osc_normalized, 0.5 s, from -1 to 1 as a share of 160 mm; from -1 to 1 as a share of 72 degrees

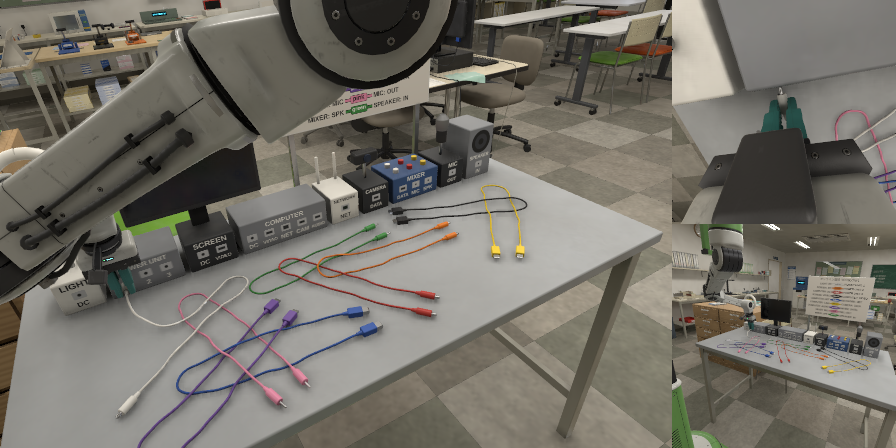R 831 264 848, 22 0 -97, -1 -100 0, 12. Base. Camera 41 173 1371, 76 -37 -53, -48 -88 -7

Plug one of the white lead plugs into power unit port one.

[0.062, -0.002, 0.002, 0.000, 0.000, 0.000, 1.00, 0.000, 0.000, 0.000]
